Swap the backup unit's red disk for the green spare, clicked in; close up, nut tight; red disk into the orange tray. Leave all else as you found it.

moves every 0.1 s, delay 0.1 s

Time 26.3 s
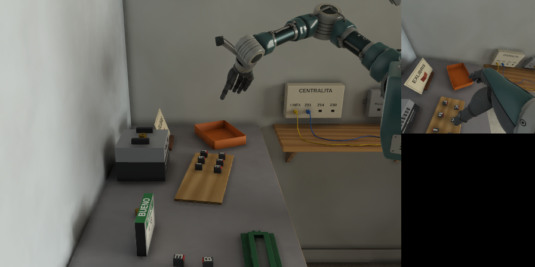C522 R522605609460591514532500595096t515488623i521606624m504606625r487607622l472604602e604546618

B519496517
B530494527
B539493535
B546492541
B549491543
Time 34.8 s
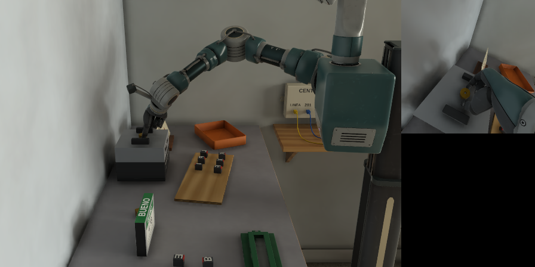C522 R450639595467594498494500600018t514525624i515571625m506545564r490542557l478540551e529564618

Rt500497500
Rt500499500
Rr500499501
Rt501500500m500499505r500499504l501500502
R501499500m500500506l501499505
Rm500500506
Rm500500506r500500505
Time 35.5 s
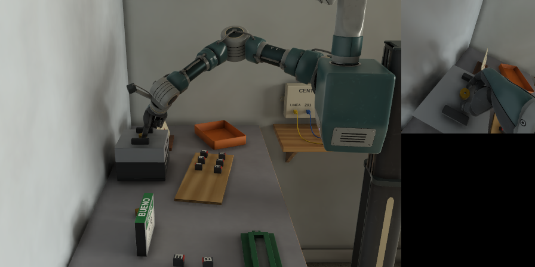C522 R450639595467594498494500600021t514522624i515572625m506544568r490540560l479540554e529564618

Rm500499504l500500502
Rm500499503r500500504l500500502
Rt501502500i500497500m500500502l500500503
R501499498t501508500i500492500
R501499498500499501500t501511500i501489500r500500501
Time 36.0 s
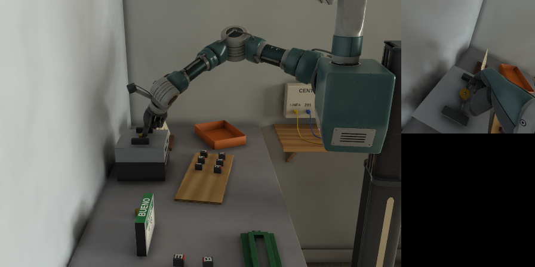C522 R450639595467594498494500600020t514522624i515572625m506543574r490540565l479539558e529564619

Rt500502500i500497500
R501499499500499500500t501511497i502488496m500500498r500500499l500500499
Rt502523492i503478491m500500497r500500497l501500497
R500499499500498500500t503529489i505472488
Ri505474489m500500497r500500497l501501497
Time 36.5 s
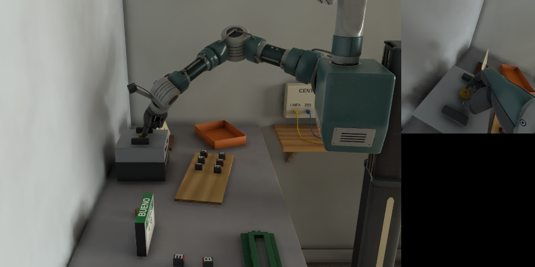C522 R450639595466594497493500600011t515528624i515565625m507544573r490540565l479539558e530564619

R501498499500497500500t503529489i505472489m500500497r500500497l501501498
R501499499501493500500m500500497l500500498
R501499500501487500500m500500497r500500497l500500498
R501499500500483500500
R501499500500480500500t505528489i503471487m500500497r500500497l500501498e514498517
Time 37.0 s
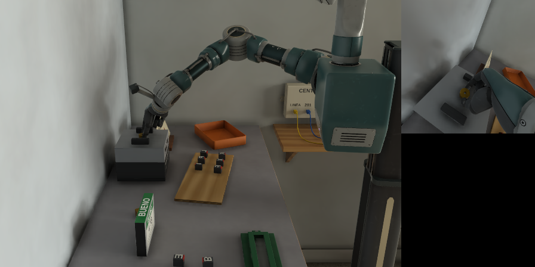C522 R450639595467594494482500598010t514529624i517565625m507544568r490540561l479540555e532563622

R500499500500479500500
R500498500500479501500m500500497r500501498l500501498
R500499500500480501500
R501499500500480500500e514499514
R500498500500479500500m500501498r499501499l500501499
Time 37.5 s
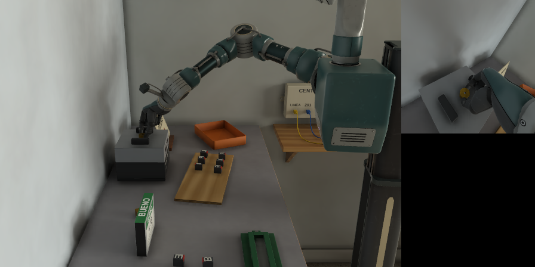C522 R450639596471594483448500586010t515529624i517565625m507544564r491541557l478541552e539563630

R500499499500479500500
R501499499500479500500
R501499499500480500500r500502499
R500498499500480500500e511509511
R500498498500481501500
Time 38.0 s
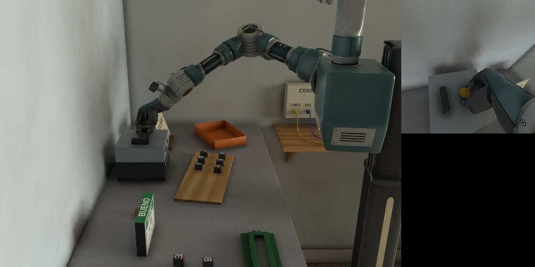C522 R450639596480594474421500561010t515530624i517565625m507545563r490542556l478542551e546564637

R501499498500488501500
hold
hold
R502499497502498499500t505528489
R499498495515488493500t505522492i502476491
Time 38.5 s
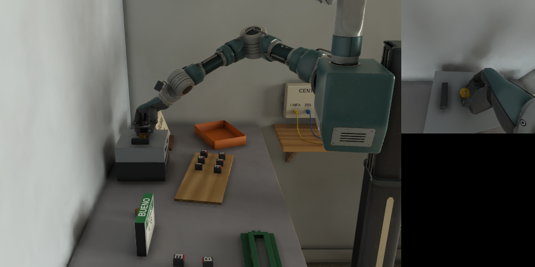C522 R450639596484594471411499546010t515530624i517565625m507545563r490543556l478542551e548566639

R497498493528477489500t504518494i501480493e478489479
R498499493527467492500t503516495i502482494e485498487
R499499494518460496500t501514496i502485495
R501500496512457499500t501512497i502487496
R502500496511457501500t501511497
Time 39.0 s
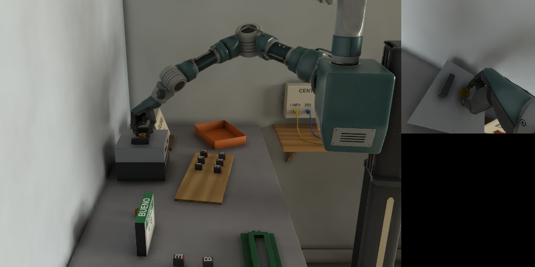C522 R449638596499600501400499504011t517529624i515566625m507545563r490543556l478542551e543564635

R502500496510458503500i502488497
R503501495509459504500t500510498
R504501496509458505500e503535508
R504501496508457506500t500509498e503547508
R504502498507456507500
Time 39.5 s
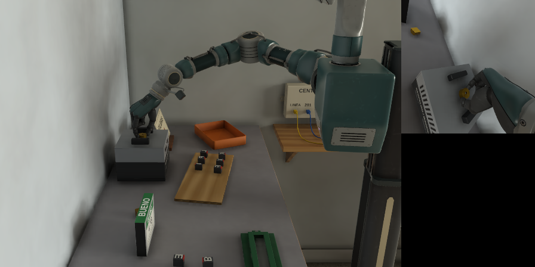C522 R449638595487598514424499435012t516528624i515566625m507545563r490543556l478542551e546572638

R505502499506453509500t501510497i502489497e498550496
R505501500505451510500e492554488
R504502502502448510500t501511497e483549477
R503502502501445508500e469526465
R503502501500452505500
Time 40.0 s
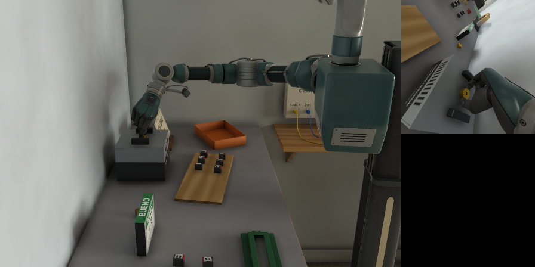C522 R449638595463593501497500400012t516528624i515566625m507545562r490543556l478542551e543596635

R502501500500463502500
R502501500501479500500
R502501499502491499500
hold
hold
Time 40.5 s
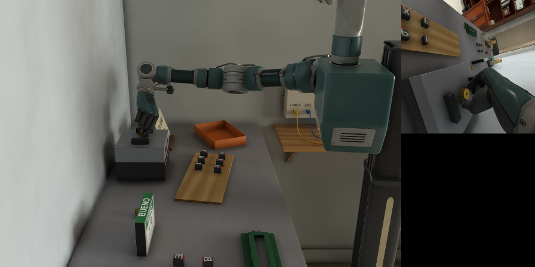C522 R449639595464591479550500413012t515527624i515565625m507545562r490543556l478542551e531596622

R502499499500500500500
hold
hold
hold
R502500499t501510498i501492498
R502501499502502499500t501504499i501496499
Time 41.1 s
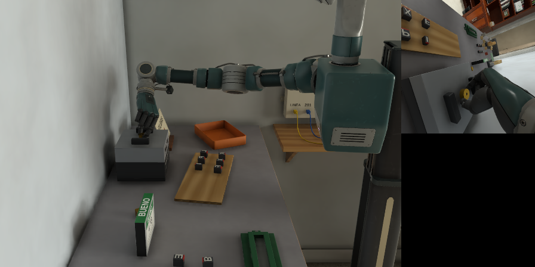C522 R449638595464591478551499414012t515527624i515565625m507545562r490543556l478542551e531596621

R501500499502513499500t500499500i500501500
R501499498502526499500
R501499498501539498500t500499500i500502500
R500498497501548495500t500498500i500502500
R499498497499552492500t500496500i500503500e526498524
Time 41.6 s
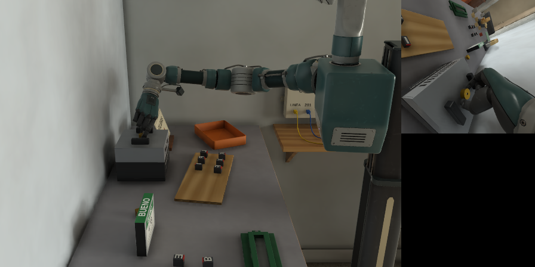C522 R449639595462592495512500401015t515526624i515568625m507545562r490543556l478542551e539600630

R498498497497551491500i500503500
R498498498496550491500
R499498498494549491500m500500501
R499498498492549492500m500499505r500500503l500499501
R500498500490550493500i500501500m500498507r500498506l501498505
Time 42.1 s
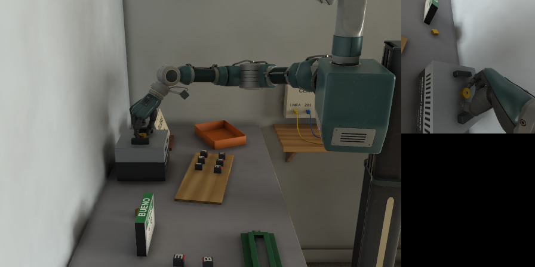C522 R449639595485598515431500428021t515522624i515571625m507545563r490543556l478542551e547597638

R500498500489551495500t500499500m500498508r500496506l500498504
R501499501488552497500m500500506r500498505l501498506
R501500501487553499500m500501504r500501503
R502500501486555502500m500501503r500501503l501500504
R503500500486558505500r500500502l500500502
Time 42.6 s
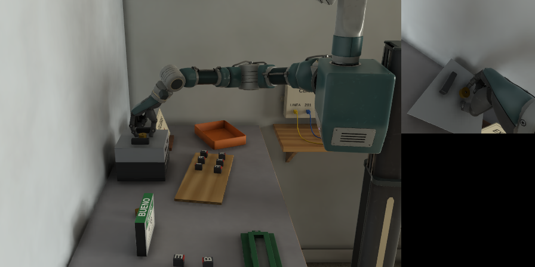C522 R449638596499600499401500511021t515521624i515572625m507543573r490541564l479539558e546598637

R504500499487560507500
R504500498488561510500r500499501
R505500497491562512500e479514473
R505501496494562513500e475513466
R504501495496559513500e472513459
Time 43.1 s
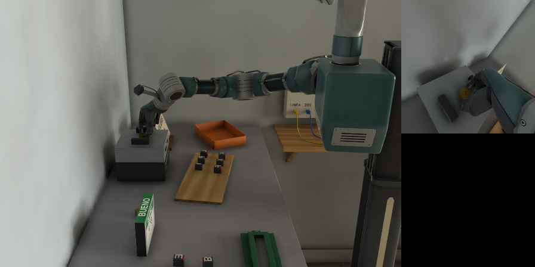C522 R450638596474596490462499593021t515521624i515572625m507543574r490540566l478539559e539605628

R502501494499549510500e474508460
R501501494500539506500e474482471
R501500495501534503500e474456479
R501500497501533502500e474450476
R500499497500532501500e477460469
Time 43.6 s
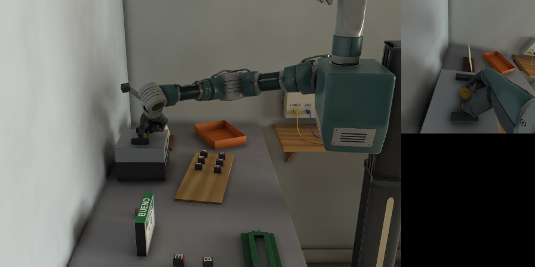C522 R450639594463592515538500593021t515522624i515572625m507543574r490540566l478539559e526600612

R499499497500526501500e483474470
R500498498500514500500
hold
hold
hold
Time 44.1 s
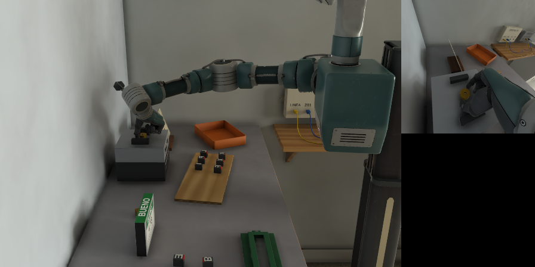C522 R450639594468591526563500577021t515521624i515572625m507543574r490540566l478539559e520588602

hold
hold
R501500498
R501500498
R501500498
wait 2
Rt500501500i500498500
R501499500500499500500t500507500i500493500
R501499500500498500500t500502500i500496500
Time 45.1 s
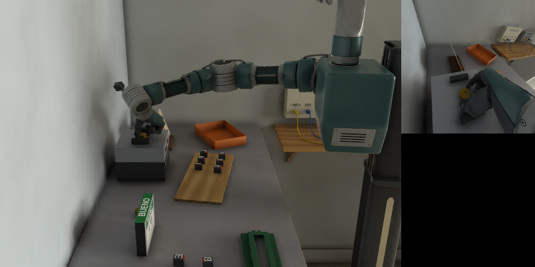C522 R450639594468591526563500578021t515522624i515572625m507543574r490540566l478539559e520588602

R501499500500496500500t501505499i501495499m500500499r500500499l500500499
R502499500500488500500t500500501i500498500m499500500r500500501l501500500
R502498502500477500500t500503500i500496500
R502498504500461498500i500502500r500500501e521490542
R502499505499448495500t500505500i500502500e529484551
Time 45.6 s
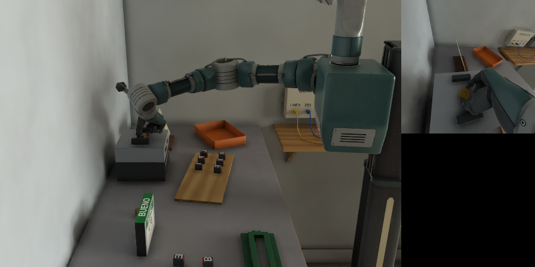C522 R450639594465591519548500588014t515526624i515567625m506543574r490540566l479539559e522587608

R501498504500441490500t500504499i500496499r500500499
R500499504502439486500t500508498i500490498m500500498r500500497l500501498
R497498503505439486500t500512497i501487497m500500497l500500497e529490534
R496498501507439487500m500500497r500500497
R496498499510441490500m500500497r500500497l501500498
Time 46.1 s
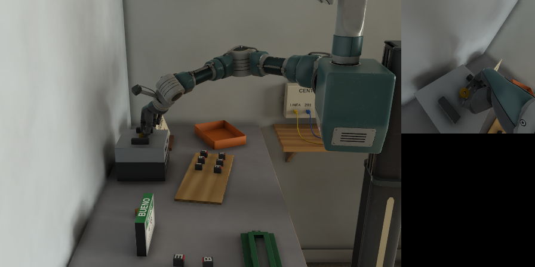C522 R450639596479597489452499588011t515528624i515565625m506543572r490540564l479539558e537581631

R497498498511443492500m500500497r500500497l501501498
R498498497512446495500m500500497r500500497l501501498
R499499496512449498500m500500497r500500497l500500498
R500499495512451500500
R501499495511454501500t500508498i502488497m500500497r500501497l500500498
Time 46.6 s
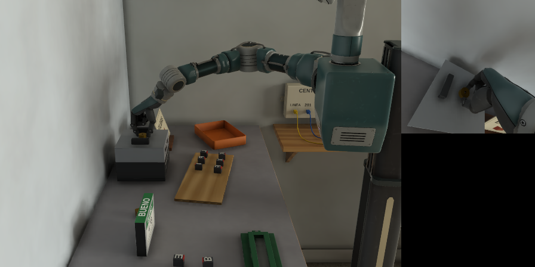C522 R449638596499600501400499508010t515530624i515566625m506544568r491540560l479540554e545579638

R501499495510456502500
R502499496509456504500m500500497l500501498
R503499496508456506500e500501501
R503500497508456507500t502508498m500501498r499501499l500501499e499506499
R503499497507455508500e498523497
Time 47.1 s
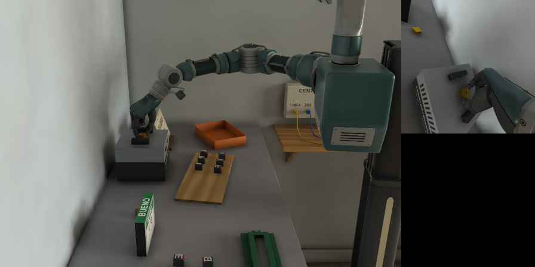C522 R449638596486598514425499434010t514530624i515566625m506544564r491541557l479540552e547580640

R504500497505454508500e496541493
R504500499504452509500m500501500r500501499l500501499e489546485
R504500500502449508500e480538475
R504501501500447507500e469519467
R503500501499453504500
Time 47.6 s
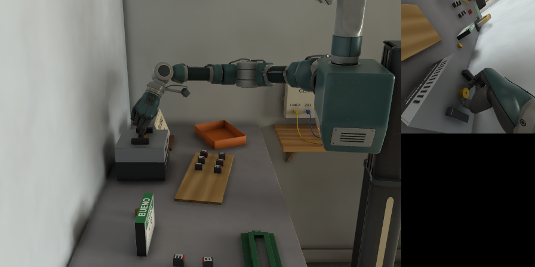C522 R448638595462593501498501400011t515529624i515566625m506545563r490542556l478542551e543596635

R502500500500463501500
R502500500501479500500
R503499500501492500500
R503499500
hold
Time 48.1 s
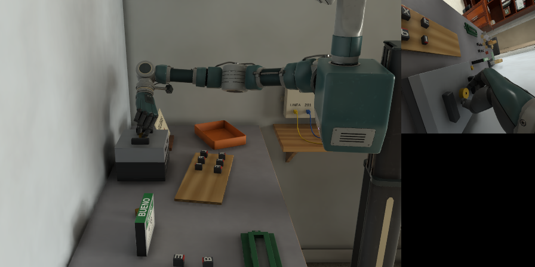C522 R448638595464591479550500413012t514528624i515565625m506545563r490542556l478542551e531595621

R502499499500500500500
hold
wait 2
Ri501491497r500501500
R503500500501502500500t501504499i501496499
R503500500501512500500t500499500i500501500r500499500
